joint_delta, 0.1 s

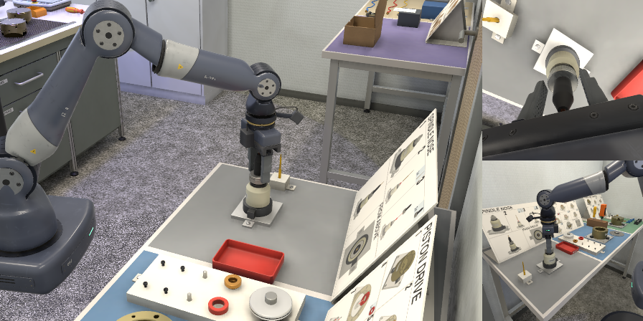R joints -21 43 64 0 73 167, 567 191 964, 0 -1 -100, 56 -83 0, 51. Torso joints 477. Camera 672 -915 1593, -12 87 -48, 99 14 1

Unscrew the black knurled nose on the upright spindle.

R501500500500500499480
